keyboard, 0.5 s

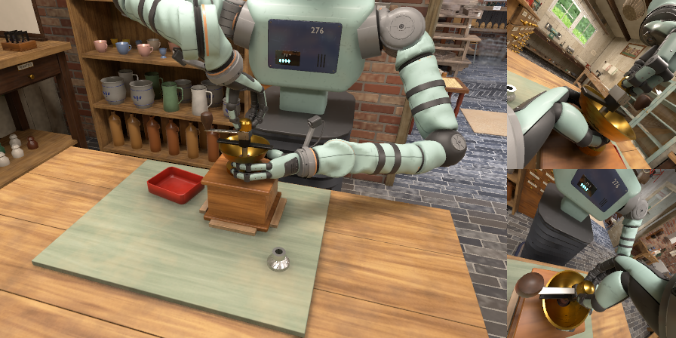R -10 273 638, 0 100 0, 80 0 59, 19, tips 14 23 104, 19 55 105, 5 53 104. L -16 353 637, -93 3 36, 36 0 93, 49, tips 12 -10 105, 16 -69 105, 3 -74 105. Base. Camera 488, 1 51 86, 100 -2 0

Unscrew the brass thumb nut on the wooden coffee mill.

R> d1 r1 w2 q60 x15 thumb -1 0 0 index 1 -1 -1 L> x15
